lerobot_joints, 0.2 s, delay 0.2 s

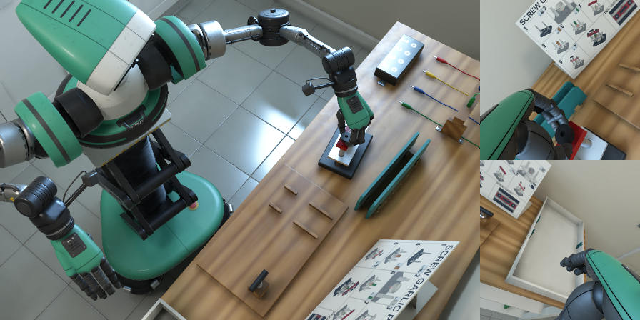R joints 8 116 29 115 104 -72 37, 457 -299 1168, 0 0 -100, 100 0 0, 96, tips 15 -12 123, 21 106 124, 4 106 125, -13 107 122, -28 104 102. L joints 60 74 -27 98 78 -79 6, 538 409 1050, 2 0 -100, -98 17 -2, 21, tips 13 -26 124, 23 -63 125, 7 -62 125, -10 -42 56, -22 -42 51. Torso joints 222. Base. Camera 935 -289 2223, -39 32 -86, 65 76 -2
{"right_j1.pos": 8.3, "right_j2.pos": 115.8, "right_j3.pos": 28.9, "right_j4.pos": 114.6, "right_j5.pos": 104.4, "right_j6.pos": -71.8, "right_j7.pos": 36.6, "right_grip.pos": 100, "right_thumb_x.pos": 15.0, "right_thumb_y.pos": -12.0, "right_thumb_z.pos": 123.1, "right_index_x.pos": 21.1, "right_index_y.pos": 105.6, "right_index_z.pos": 124.2, "right_middle_x.pos": 4.0, "right_middle_y.pos": 106.3, "right_middle_z.pos": 125.3, "right_ring_x.pos": -12.5, "right_ring_y.pos": 106.7, "right_ring_z.pos": 121.6, "right_little_x.pos": -28.1, "right_little_y.pos": 104.4, "right_little_z.pos": 102.2, "left_j1.pos": 59.9, "left_j2.pos": 73.9, "left_j3.pos": -26.6, "left_j4.pos": 98.1, "left_j5.pos": 78.3, "left_j6.pos": -78.8, "left_j7.pos": 5.9, "left_grip.pos": 22, "left_thumb_x.pos": 13.4, "left_thumb_y.pos": -26.4, "left_thumb_z.pos": 124.1, "left_index_x.pos": 23.3, "left_index_y.pos": -63.0, "left_index_z.pos": 125.4, "left_middle_x.pos": 6.8, "left_middle_y.pos": -61.9, "left_middle_z.pos": 124.9, "left_ring_x.pos": -10.1, "left_ring_y.pos": -42.4, "left_ring_z.pos": 56.1, "left_little_x.pos": -21.9, "left_little_y.pos": -41.8, "left_little_z.pos": 50.9, "t1.pos": 221.8, "forward.pos": 0.0, "left.pos": 0.0, "turn_left.pos": 0.0}

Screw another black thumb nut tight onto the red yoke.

{"right_j1.pos": 8.3, "right_j2.pos": 115.7, "right_j3.pos": 28.9, "right_j4.pos": 114.6, "right_j5.pos": 104.4, "right_j6.pos": -71.8, "right_j7.pos": 36.5, "right_grip.pos": 100, "right_thumb_x.pos": 14.9, "right_thumb_y.pos": -12.0, "right_thumb_z.pos": 123.1, "right_index_x.pos": 21.1, "right_index_y.pos": 105.6, "right_index_z.pos": 124.3, "right_middle_x.pos": 3.9, "right_middle_y.pos": 106.3, "right_middle_z.pos": 125.3, "right_ring_x.pos": -12.6, "right_ring_y.pos": 106.7, "right_ring_z.pos": 121.6, "right_little_x.pos": -28.2, "right_little_y.pos": 104.3, "right_little_z.pos": 102.2, "left_j1.pos": 59.9, "left_j2.pos": 73.8, "left_j3.pos": -26.7, "left_j4.pos": 98.6, "left_j5.pos": 78.2, "left_j6.pos": -78.9, "left_j7.pos": 6.4, "left_grip.pos": 7, "left_thumb_x.pos": 16.3, "left_thumb_y.pos": -39.5, "left_thumb_z.pos": 121.1, "left_index_x.pos": 22.5, "left_index_y.pos": -56.4, "left_index_z.pos": 123.1, "left_middle_x.pos": 6.8, "left_middle_y.pos": -58.2, "left_middle_z.pos": 123.5, "left_ring_x.pos": -10.6, "left_ring_y.pos": -42.0, "left_ring_z.pos": 56.6, "left_little_x.pos": -21.2, "left_little_y.pos": -41.0, "left_little_z.pos": 51.5, "t1.pos": 221.7, "forward.pos": -0.1, "left.pos": 0.0, "turn_left.pos": 0.0}
